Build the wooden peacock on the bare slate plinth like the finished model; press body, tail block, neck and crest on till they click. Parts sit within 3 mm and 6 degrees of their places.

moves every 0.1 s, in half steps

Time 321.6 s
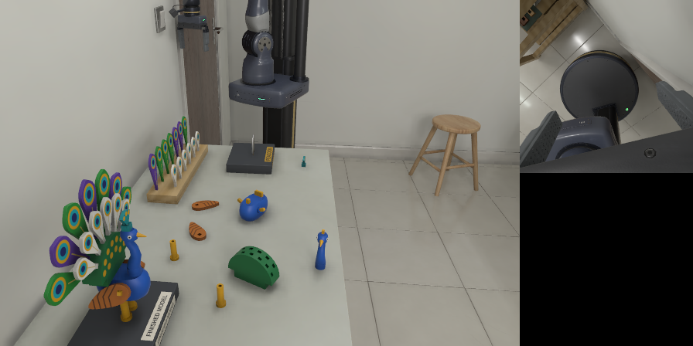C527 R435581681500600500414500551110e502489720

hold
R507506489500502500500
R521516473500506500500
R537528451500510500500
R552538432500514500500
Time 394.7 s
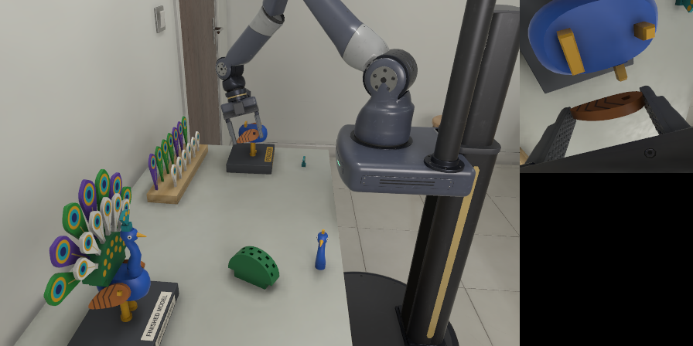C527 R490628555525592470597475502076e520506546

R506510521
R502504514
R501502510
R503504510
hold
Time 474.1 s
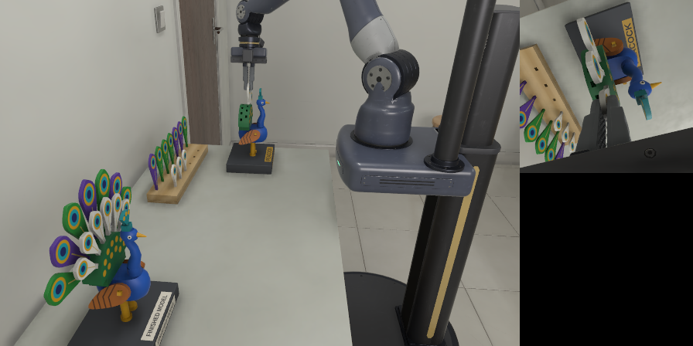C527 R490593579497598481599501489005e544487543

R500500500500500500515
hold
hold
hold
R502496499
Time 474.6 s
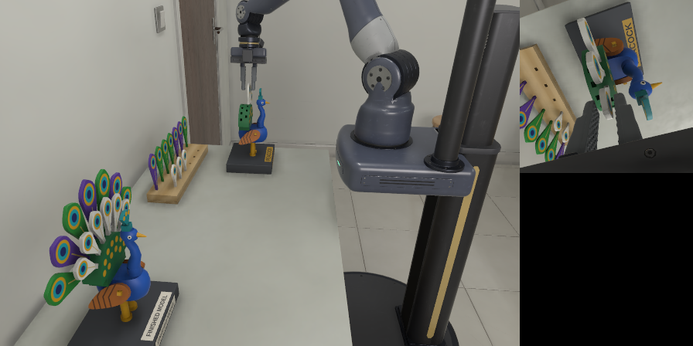C527 R490593579497598481599501489020e544487543

R503474503
R500452508
R493450504
R479460494502500499500
R452486473504500499500
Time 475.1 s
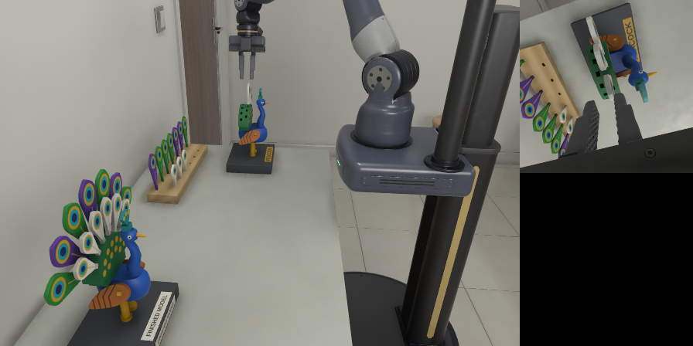C527 R488583579497598481599501489020e546485541

R424512456506500498500
R407536442508502498500
R404548439510502499500
R408556438511502501500
R409562440511502501500
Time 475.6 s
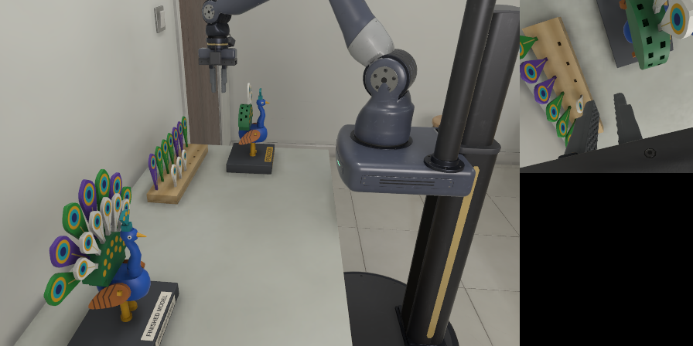C527 R464593564499599489599500488020e530492537

R414568443510502499500
R419576445510502499500
R427586451508502500500
R437592458508502500500
R458586473507500502500
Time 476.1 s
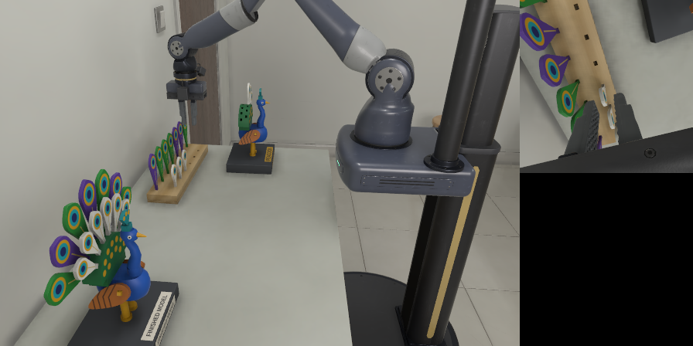C527 R443615550501600498599499486020e511510531

R481572485505500503500
R494542495
hold
R502498501500500500500
R502498501
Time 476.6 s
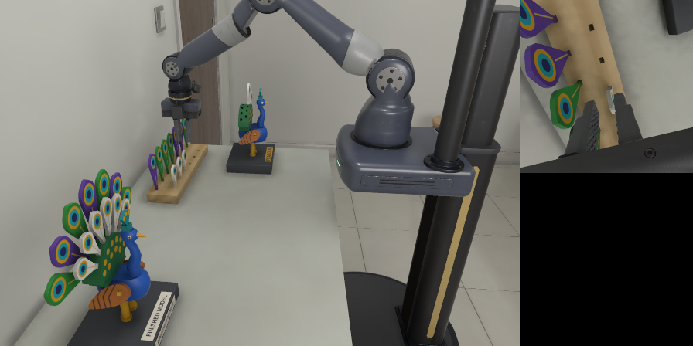C527 R440625548500600500599500486020e506516530

hold
R502500499
R502510487
R500524473
R501536475
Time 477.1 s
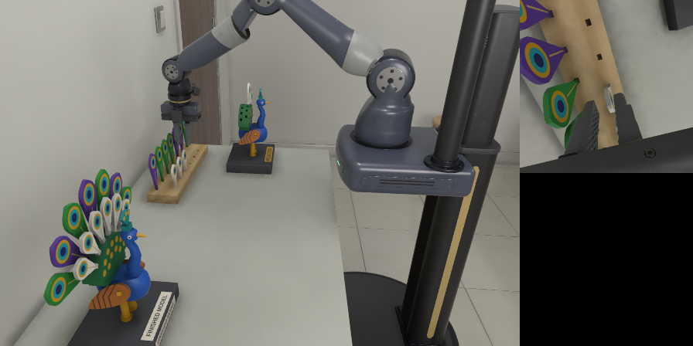C527 R440628545500600500599500486020e505517529

R502538485498500501500
R503534495
R502526499
R500514500
hold
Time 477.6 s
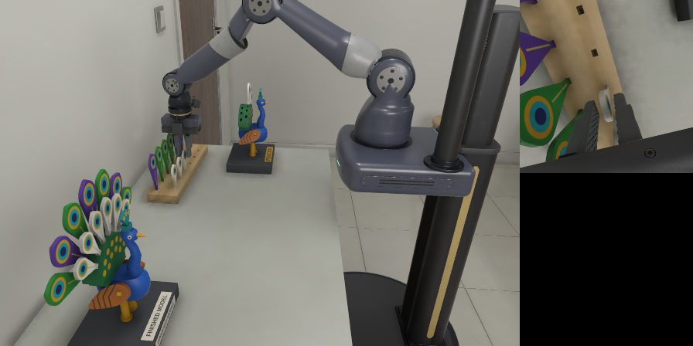C527 R440636543500600499599500486020e502522529

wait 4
R502498501
hold
hold
hold
R502498499500498500486
hold
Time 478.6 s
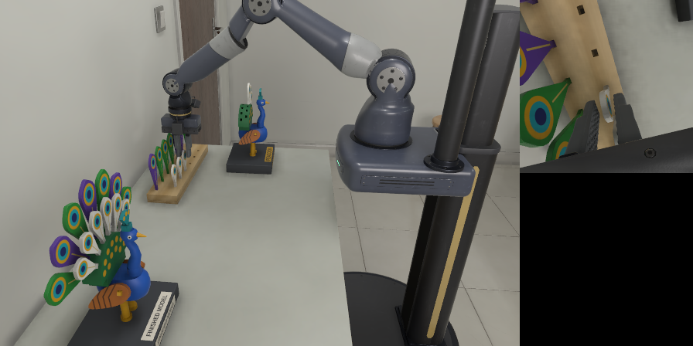C527 R440636543500600499599500487015e503522529

hold
hold
hold
hold
R502488501
R502466501
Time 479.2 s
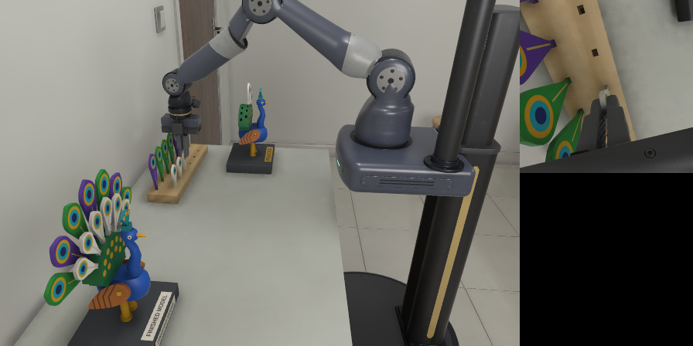C527 R440635543500600499599500487005e503521529

R507444504
R517428507502500499500
R534420515506500500500
R554414521508500500500
R569412529508498498500
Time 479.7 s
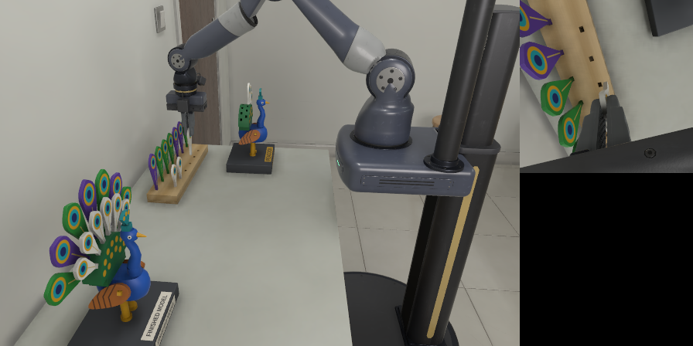C527 R447616547500600503599501487005e513506528

R577416533508498498500
R580418536510498497500
R582422536512498498500
R584424537512498498500
R587428538510498497500
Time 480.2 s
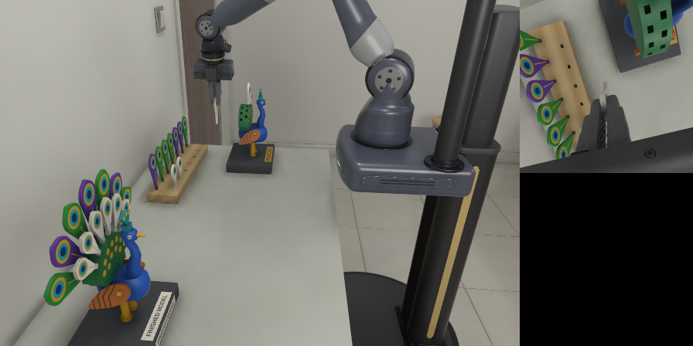C527 R468595556500599512599501489005e533487526

R588432540510498497500
R585442539508498498500
R571462535506500498500
R550490529504500499500
R529504518
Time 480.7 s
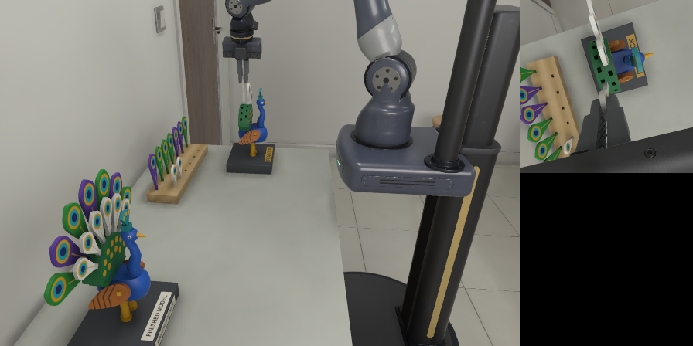C527 R488583566501598518600501490005e550478524

R511504507
R502500501
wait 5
R500500500
hold
hold
R502500499
hold
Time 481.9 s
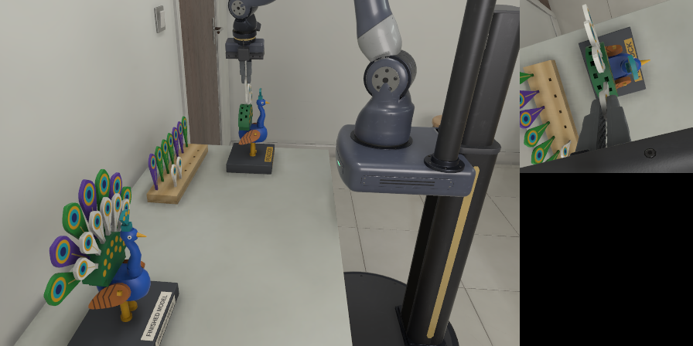C527 R489583567502598519600500490005e551478525

R503508503
R506514505
R505514503
R502508501
R501506502
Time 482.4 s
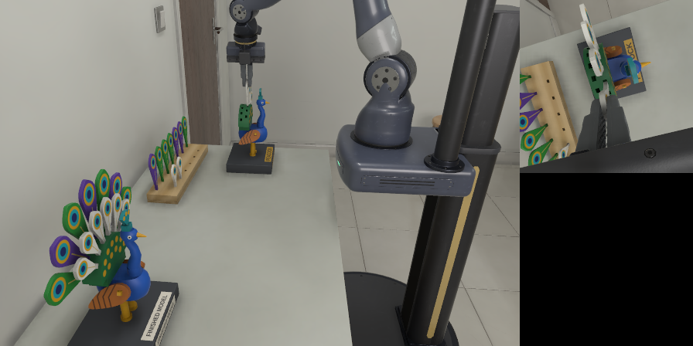C527 R489586568501598519600500490005e550479525

R501508502
R501508502
R501510502
R501514504500502500500
R501516504499502498500
